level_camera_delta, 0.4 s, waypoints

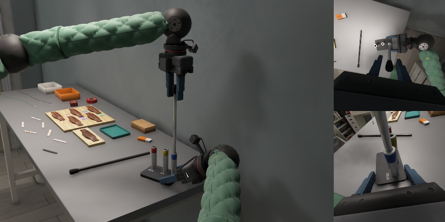R 16 528 938, -73 50 47, 54 0 84, 80. L 26 258 947, 0 100 0, 58 0 -82, 38. Camera 545, 0 31 95, 100 -1 0

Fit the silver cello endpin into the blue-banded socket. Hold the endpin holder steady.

R500500500500499501527 L501465500499500500500
